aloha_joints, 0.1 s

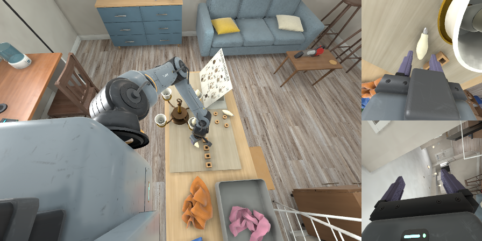R joints -20 138 -18 126 57 -50 26, 579 -395 1560, 98 -5 18, 18 24 -95, 94. L joints 41 57 -96 92 -41 -26 -127, 300 350 886, -1 1 -100, 88 48 0, 46. Torso joints 689. Base. Head 85 63. Camera 165 62 1802, 4 44 -89, 100 -9 0
[0.718, 0.999, -1.677, 1.611, -0.723, -0.456, -2.212, 0.49, -0.349, 2.415, -0.308, 2.203, 0.998, -0.872, 0.456, 1.00, 0.689, 0.000, 0.000, 0.000, 1.483, 1.108]

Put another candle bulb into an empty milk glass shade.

[0.682, 0.934, -1.691, 1.498, -0.657, -0.431, -2.256, 0.49, -0.349, 2.415, -0.308, 2.203, 0.998, -0.872, 0.455, 1.00, 0.689, 0.000, 0.000, 0.000, 1.481, 1.108]
